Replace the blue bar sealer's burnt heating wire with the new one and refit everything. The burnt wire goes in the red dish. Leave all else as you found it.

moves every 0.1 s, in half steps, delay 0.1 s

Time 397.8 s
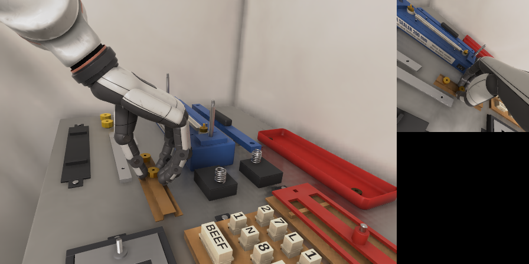C522 R478560352500600500592500540013t522549676i530584678m505583678r482578673l461581655e364474280

Ri499496499
hold
hold
R500488500
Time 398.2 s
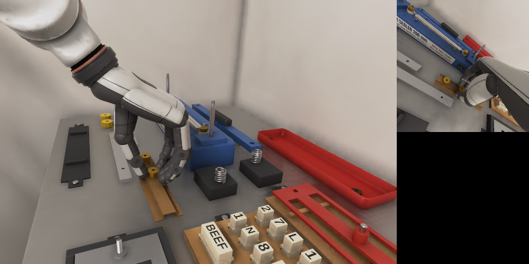C522 R478560352500600500592500540013t522549676i530584678m505583678r482578673l461581655e364474280

R500472500
R499454510
R498440522
R493444550t501508498i500495499m501497499
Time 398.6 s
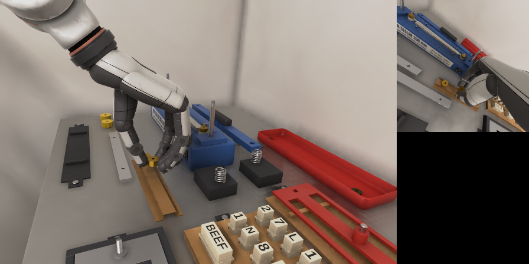C522 R478553353500600500592500540013t522549676i530584678m505583678r482578673l461581655e364475279

R488456575t501509497i500494498
R487464593t501510497m501496499
R489466593m500496498
R503470591502492500500
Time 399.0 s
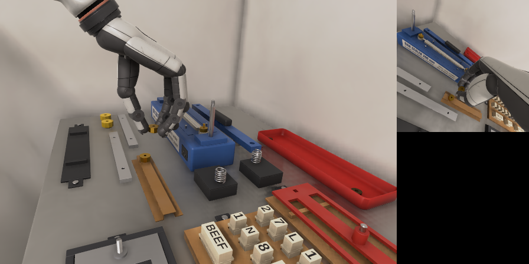C522 R476544370500600499592500540012t522550676i530584678m506583679r482578673l461581655e371473280

R526476583502484500500
R551486568502474502500
R568496545502468500500
R580500528504468500500
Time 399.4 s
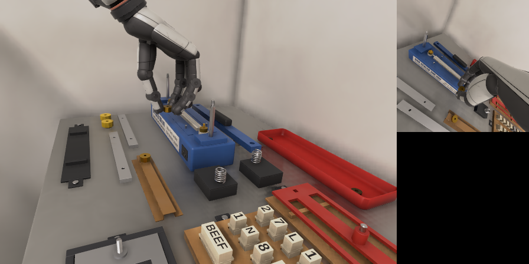C522 R483540386499600498585501553012t522550676i530583678m505583678r482578673l461581655e383471291

R583500514504468500500
R568500479504478498500
R550500441
R533504433
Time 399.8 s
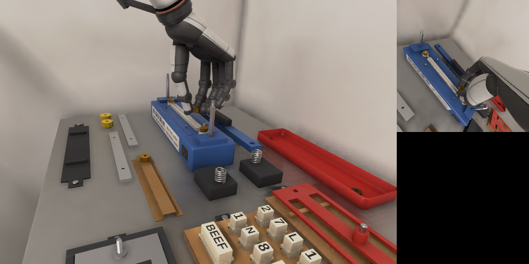C522 R498540386499600499573502568012t522550676i530584678m505583678r482578673l461581655e394472300

R519510452
R509510475
Rt500506498i499495498m501497499
hold
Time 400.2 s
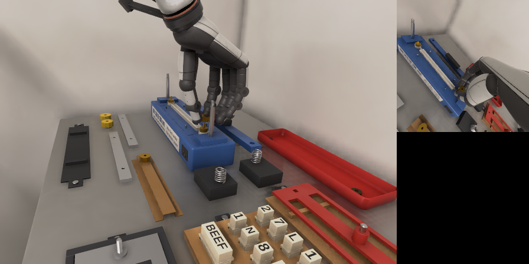C522 R502542378500600500573500568012t522550676i530583678m505583678r482578673l461581655e393471298

hold
Rt501507498i500496499
hold
hold
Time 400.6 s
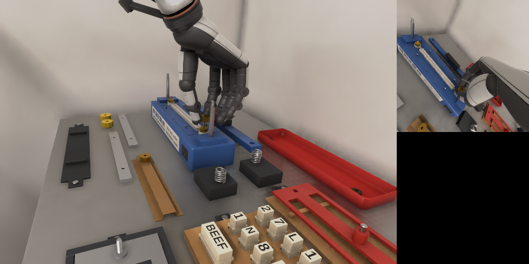C522 R502542378500600500574500568013t522549676i530583678m506583678r482578673l461581655e393471298

hold
hold
hold
R498498498
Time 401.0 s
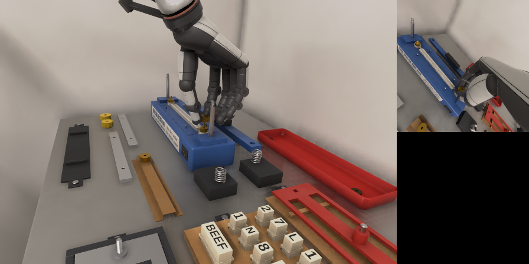C522 R502542378500600500574500568013t522549676i530583678m506583678r482578673l461581655e393471298

hold
hold
hold
hold
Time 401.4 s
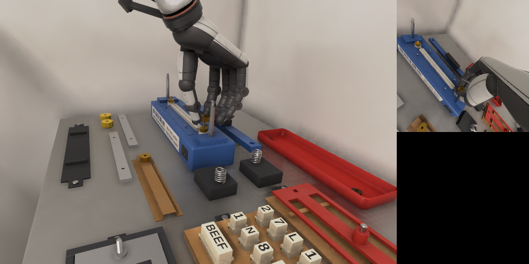C522 R502542378500600500574500568013t522549676i530583678m506583678r482578673l461581655e393471298

R498500496
R498504496
R500506496
R500508498
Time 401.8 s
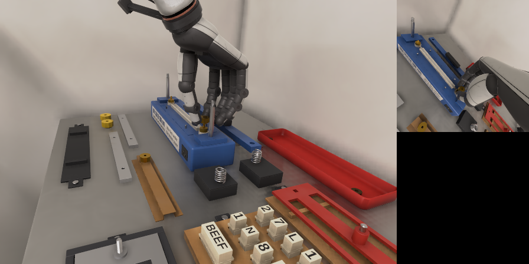C522 R502543377500600500574500568013t522549676i530583678m506583678r482578673l461581655e392471297

R500510498
R498510498
R498506498
hold
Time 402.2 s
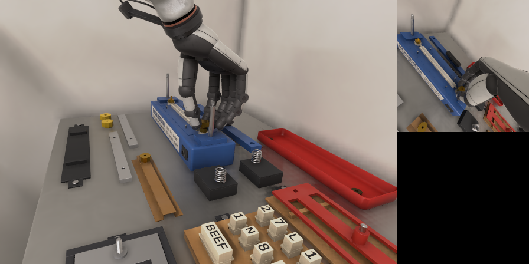C522 R502545377500600500574500568013t522549676i530583678m506583678r482578673l461581655e393471298

hold
Rt500504499i500497499m500498499
Rt500501500i500499500m500499500
Rt500499500i500501500m500501500r500501500l500501500
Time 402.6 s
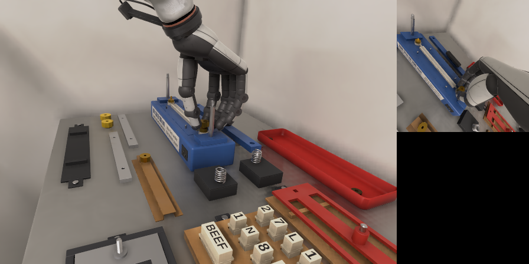C522 R502545377500600500574500568013t522549676i530584678m506583678r482578673l461581655e393471297

Rt500498500i500502500m500502500r500502500l500502500
Rt500498500i500502500m500503500r500503500l500503500
Rt500497500i500503500m500503500r500503500l500503500
Rt500496500i500505500m500506500r500508500l500508500
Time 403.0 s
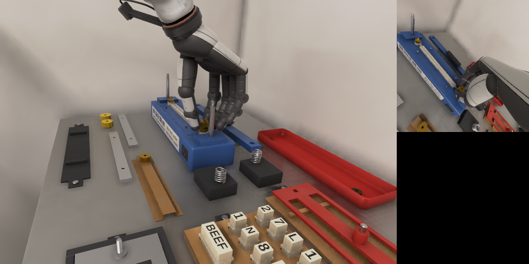C522 R502545377500600500574500568018t522547676i530586678m506585678r482580673l461583655e393471298

Ri500504500r500510500l500510500
Rm500503500
hold
R498498500i499500500
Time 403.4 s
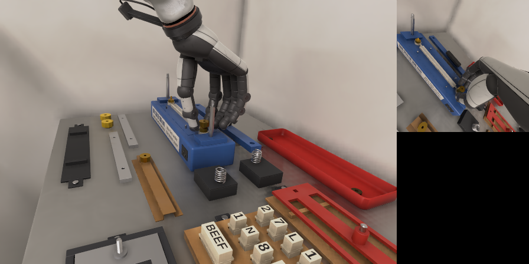C522 R502545377500600500574500568026t522543676i530590678m506590678r482590673l461593655e393471298

hold
hold
hold
R499500508
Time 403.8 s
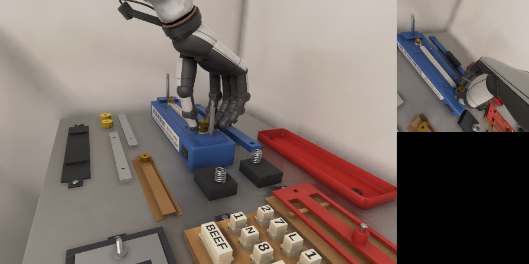C522 R501545377500600500574500568026t522543676i529590678m506590678r482591673l461594655e393471298

R501500532
R490500537
R463500504t499500500
R462498460
